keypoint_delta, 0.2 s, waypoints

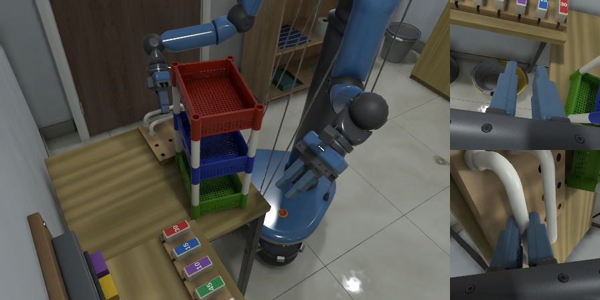R -157 769 920, 21 70 -69, 37 -71 -60, 12. L 166 568 446, -65 64 -40, -53 0 85, 21. Base. Camera 1582, 5 72 70, 100 -6 0

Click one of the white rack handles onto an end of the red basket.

R500482500504491493495508507 L500500500 B500500500
